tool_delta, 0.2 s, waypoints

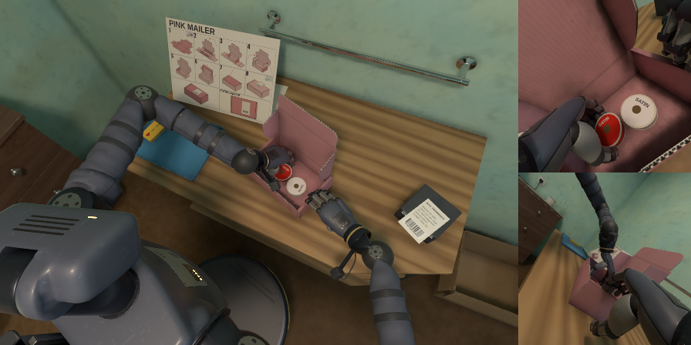R 64 880 278, -30 81 50, -54 -58 62, 61, tips 15 9 125, 21 84 125, 4 85 125, -13 85 122, -27 87 109. L -40 926 432, -1 100 0, -77 -1 -64, 57, tips 15 -12 125, 21 -85 126, 4 -83 125, -13 -78 122, -27 -80 110. Base. Camera 945, -11 90 42, 99 12 0

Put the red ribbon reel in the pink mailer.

R501490511504501500485t500500500i500498500m501483498 L500500502500500500485t500496500i500504500m500502500r500500500l500500500 B500500500
